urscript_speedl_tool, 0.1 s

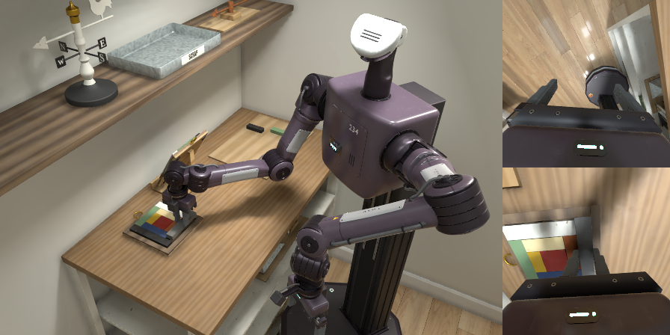R -240 1097 1155, 0 100 0, 87 0 -50, 26. L 134 978 675, 0 100 0, -45 0 90, 110. Base. Camera 1152, 0 60 80, 100 0 0

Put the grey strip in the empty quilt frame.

speedl(in_tool([-0.010, -0.018, 0.012, 0.00, 0.00, 0.00]), a=5) # right
rq_move(217) # right
speedl(in_tool([0.000, 0.000, 0.000, 0.00, 0.00, 0.00]), a=5) # left
rq_move(0) # left
set_base([0.000, 0.000, 0.00])
